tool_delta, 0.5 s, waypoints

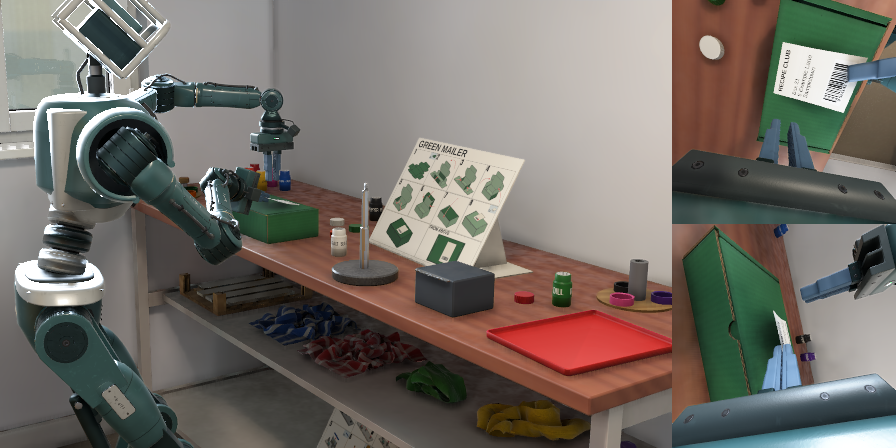R -187 470 2392, 50 32 81, 28 -94 20, 0. L -172 435 2511, 0 100 -1, -82 -1 -57, 12. Base. Camera 577, 0 22 98, 100 -1 0

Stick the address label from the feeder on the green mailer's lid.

R499496501500500500499 L560500509501499500500 B500500500
